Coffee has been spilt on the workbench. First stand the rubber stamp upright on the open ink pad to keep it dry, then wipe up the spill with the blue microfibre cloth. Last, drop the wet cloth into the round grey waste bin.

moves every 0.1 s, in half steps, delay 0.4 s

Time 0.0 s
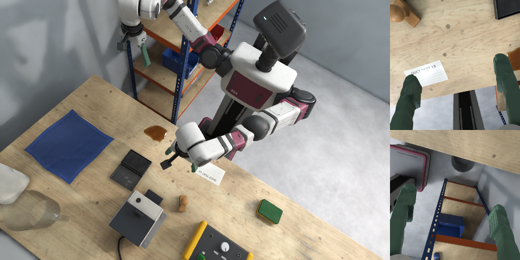C563 R468666405500600500415500552100e493633457 L519691310500600500415500552100e575649328

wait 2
R499506495498496499500
R494514487497492498500
R490522478492486498500
R488530468490482497500
R490538457488478498500
R489546446483472497500
R492550438481470496500
R498552427479466497500
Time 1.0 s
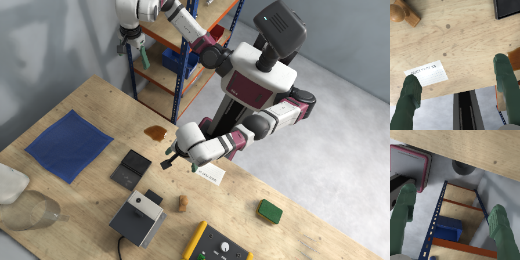C563 R466670401502600496411503545100e489640455 L519691310500600500415500552100e575649329

R505554415476464498500
R513554408474464497500
R523550403473464499500
R532544399470464499500
R541538399469464498500
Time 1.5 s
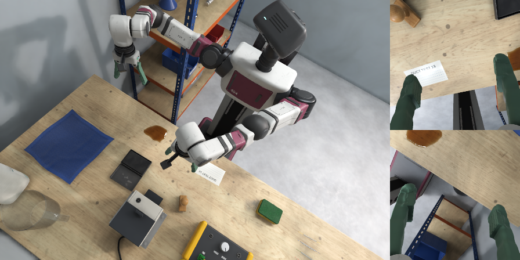C563 R465684384509598480402512516100e479660446 L519691310500600500415500552100e575649329

R547532400469466501500
R553524403469468501500
R555516412470472499500
R556510422472476500500
R555504432475480500500
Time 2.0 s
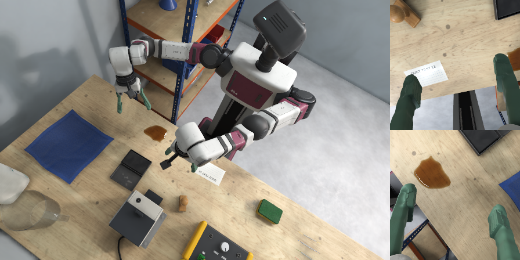C563 R474697354523588459404513474100e476684426 L519691310500600500415500552100e575649329

R549500443478482499500
R542498455481486501500
R532498468487490499500
R521498480491494500500
R510498490
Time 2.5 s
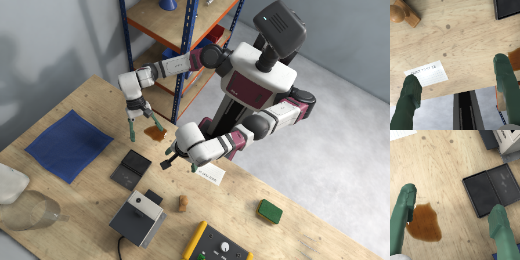C563 R488700334533577446412505453100e482699409 L519691310500600500415500552100e575649329

hold
hold
R506502490500500500462 L505496491499498502500
R514504476 L508490477499496502500
R525506459 L516486461500492504500
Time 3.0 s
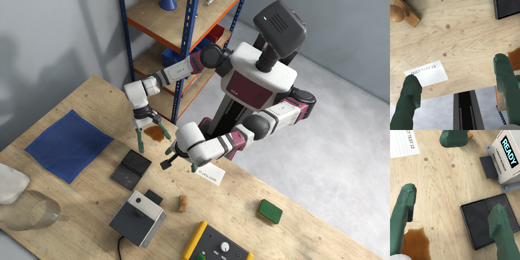C563 R494700327537572441416500446100e485702404 L519691310500600500415500552100e575649329

R536510445 L522478448498488508500
R544512426 L530474432497484510500
R552512412 L536472421497482510500
R560514407 L543468416495480509500
R562516404 L551464414495480509500
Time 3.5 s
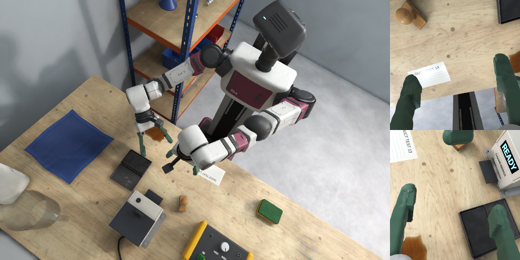C563 R499701319538572441416500446093e492706393 L522687303497600499412498547100e578649324

R560518407 L556464417494480510500
R556524414 L560466419494478510500
R545532425 L560470423493480508500
R536538437 L557472431493482508500
R528540451 L552474445494484506500
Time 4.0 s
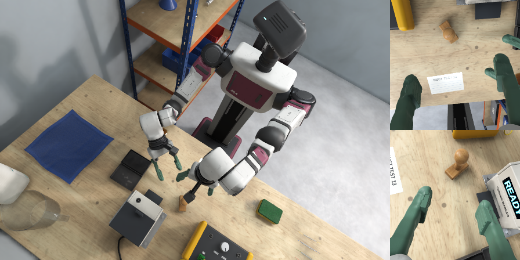C563 R515706294538572442416501446062e515705369 L535678280488599493405490530100e589645314

R521538463 L546480455495486504500
R515530474 L534486469495490504500
R509522484 L520492481498494503500
R502512492 L508494491500496500500
L501498498
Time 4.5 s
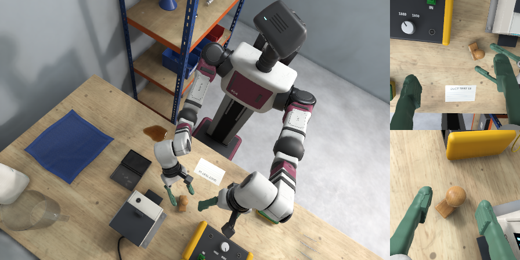C563 R525715278538572442416501446062e527702361 L549671263483598487402485515100e600642307

L498498503498500499500
L499500502
hold
hold
hold
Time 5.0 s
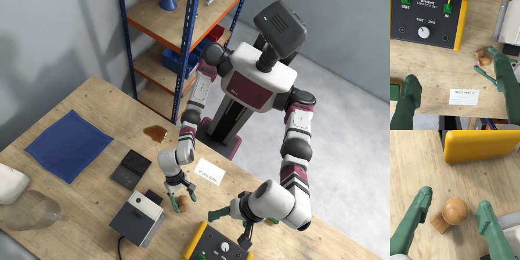C563 R527719275537572442416500446062e529702360 L553670259482597485402484511100e602642306

R499500502500500500460
R499500502500500500460
R502500501500500500460
hold
R500500500500500500460
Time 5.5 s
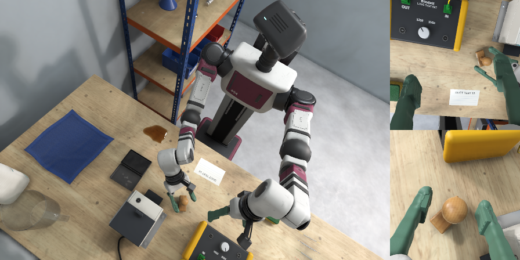C563 R527719275537572441416500446062e529702361 L553670259482597484402484511100e602642306

R500498500500500500460
R500498500500500500460
R500500500500500500464
hold
hold
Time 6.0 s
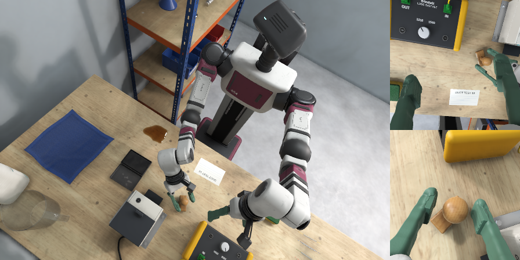C563 R527719275537572441416500446041e529702361 L553670259482597484402484511100e602642306

hold
hold
R499492502
R496478502500502500500
R490460506500510500500
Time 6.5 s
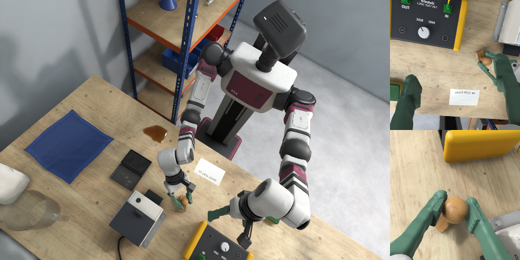C563 R527719275537572441416500446024e529702361 L553670259482597484402484511100e602642306

R481444512500520500500
R471442523500532500500
R461450528500544500500
R457462531500550500500
R452472532500552500500
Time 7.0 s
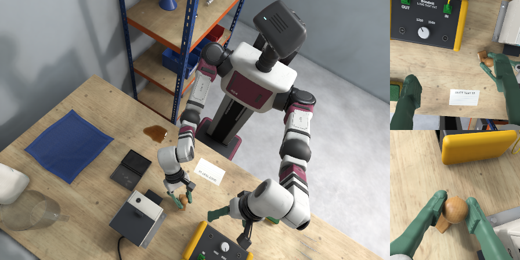C563 R524711277532572439411500454024e528701360 L553670259482597484402484511100e602642306

R448480535501552498500
R445486536501554498500
R442492534500554500500
R441496535502552501500
R441500535502554501500
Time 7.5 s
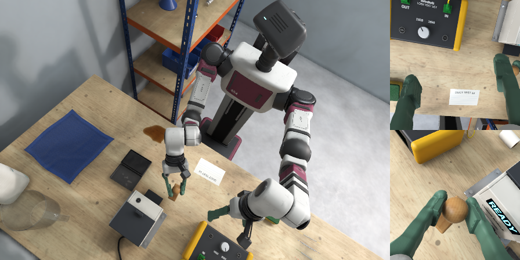C563 R513701284505572430400500493024e530705362 L553670259482597484402484511100e602642306

R442502534502554501500
R444504535502554501500
R447506537501554503500
R450508536499552502500
R454510536500552500500
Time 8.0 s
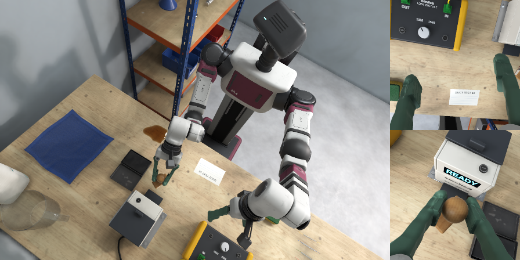C563 R497699294471572437410501543024e533706362 L553670259482597484402484511100e602642306

R455514539503554499500
R459516539503554499500
R464516539501550498500
R468520540500548500500
R471526539500542500500
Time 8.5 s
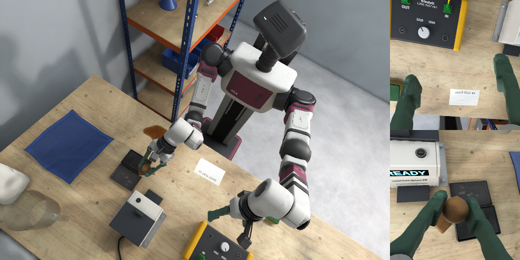C563 R483702304444572459442501581024e532706362 L553670259482597484402484511100e602642306

R475532532499534502500
R483534522501522503500
R491532511
R497524505500502500500
hold
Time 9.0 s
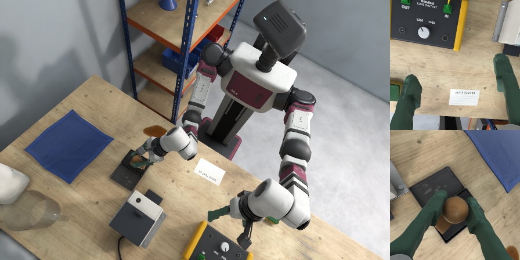C563 R474708315432573488484501599024e530707363 L553670259482597484402484511100e602642306

hold
hold
R501502498
R501506498
R502508501
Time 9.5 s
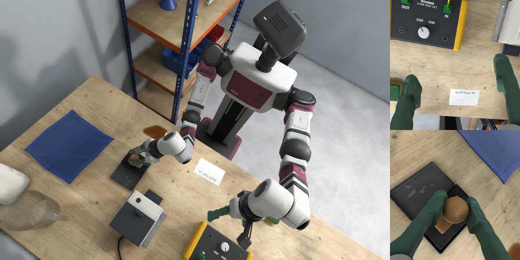C563 R472714317431572493491500600024e530709365 L553670259482597484402484511100e602642306

R502506501
R502506501
R500506500
R500500500500500500500
hold
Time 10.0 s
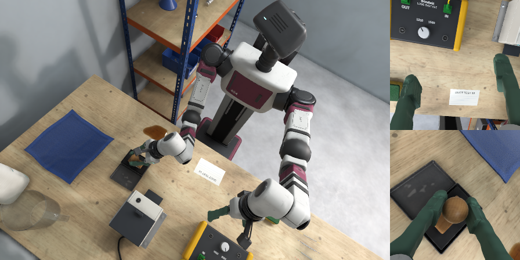C563 R472715317431572493491500600024e531710365 L553670259482597484402484511100e602642306

hold
hold
hold
hold
R500500500500500500534
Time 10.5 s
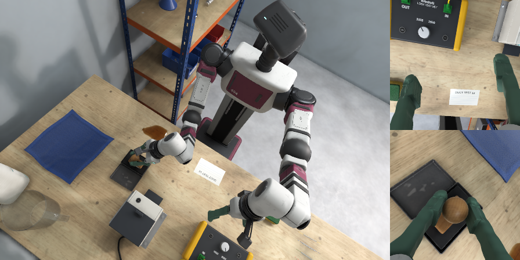C563 R472715317431572493491500600024e531710365 L553670259482597484402484511100e602642306

R500500500501500498500
hold
hold
hold
hold
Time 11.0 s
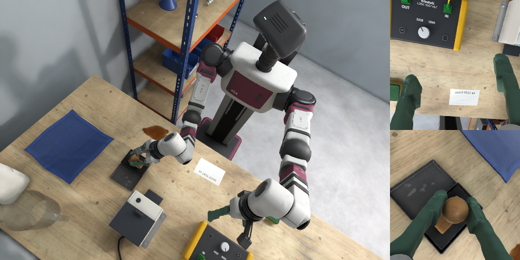C563 R472715317431572493490500600024e531710365 L553670259482597484402484511100e602642306

hold
hold
hold
R503490502
R511474501500500500504
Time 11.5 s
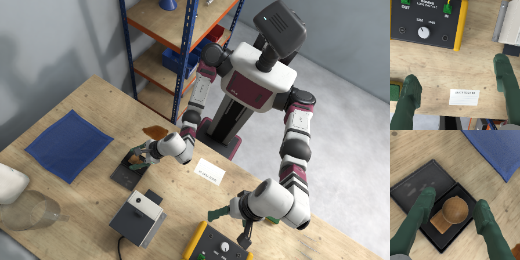C563 R472715317431572493491500600058e531710365 L553670259482597484402484511100e602642306

R506456501497500501500
R496440502495500501511
R470436504495496501500
R438440504495492501515
R423460502501488498500
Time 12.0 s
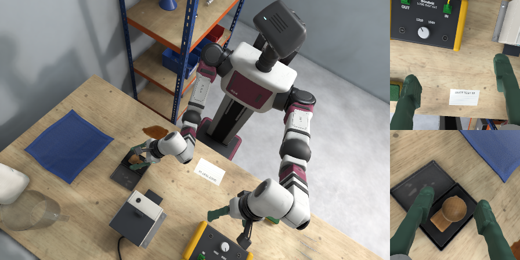C563 R473712317431572493490500600058e531708364 L553670259482597484402484511100e602642306

R427486500512482495507
R432508503519478490500
R435522509524478486511
R427526523520480486500
R410526536512482486507
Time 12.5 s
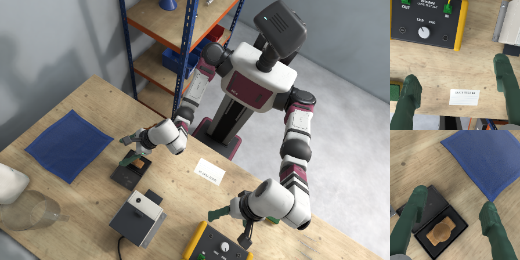C563 R460697318432572487483502599075e516698364 L553670259482597484402484511100e602642306

R399530548505486487500
R398538555498488487500
R401548556492490491500
R407556555487492495500
R424564544487494499500
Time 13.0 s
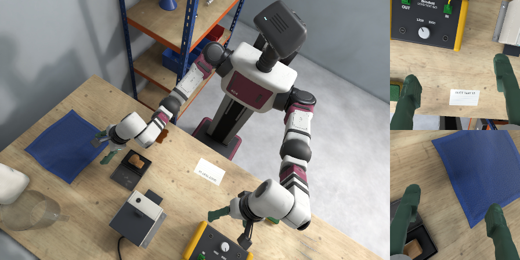C563 R435704325446583488464489593092e499689371 L553670259482597484402484511100e602642306

R445574531492498502500
R469566519495500504500
R489550507
R497530501
R500514500500500500500
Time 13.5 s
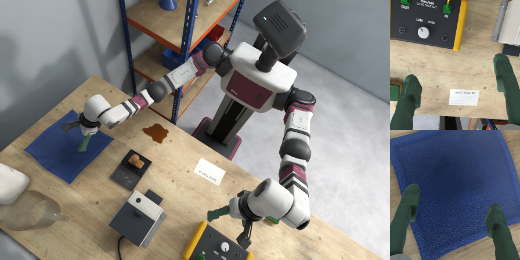C563 R413718337451584478457499590092e489689383 L553670259482597484402484511100e602642306

hold
hold
hold
R502506501
R502510501
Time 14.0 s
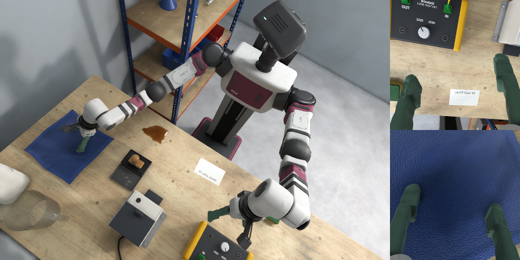C563 R410727339450583476457500590092e489691384 L553670259482597484402484511100e602642306

R500512500
R500512500500500500490
R500512500500500500490
R500512500501500498490
hold
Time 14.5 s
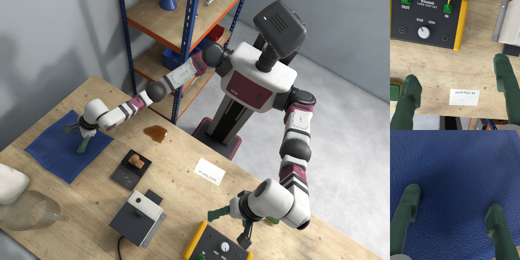C563 R411729339450583476457500590092e489692385 L553670259482597484402484511100e602642306

R500512500501500498490
R499512502499500497490
R499514502499500497490
R499514502501500498490
R498514499501500498490
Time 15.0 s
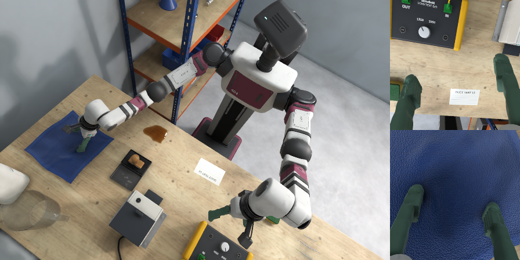C563 R411728339449583476457500590082e489692384 L554670259482597484402483511100e602642306

R498514499501500498490
R498514499499500497490
R500514500499500497490
R499514502501500498490
R500514500501500498490
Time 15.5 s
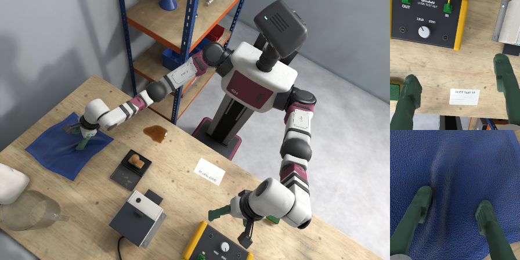C563 R411728339449583476457500590061e489692385 L554670259482597484402483511100e602642306

R501514498499500497490
R498514499499500497490
R497512501502500497490
R500512500501500498490
R500512500501500498490
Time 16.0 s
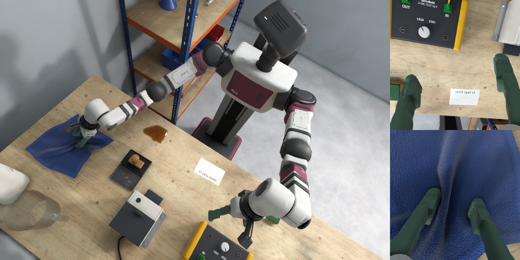C563 R411728339449583476457500590035e489693385 L554670259482597484402484511100e602642306

R500512500501500498490
R500512500499500497492
R500510500499500497494
R499510502501500498495
hold
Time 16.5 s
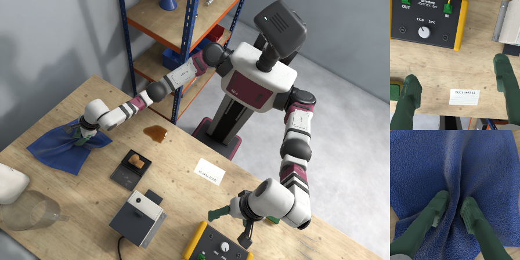C563 R411729339450583476457500590015e489692384 L553670259482597484402484511100e602642306

hold
hold
hold
R500504500e502496501 L498494499e500494500
R500494500e502486501 L498484499e500484500
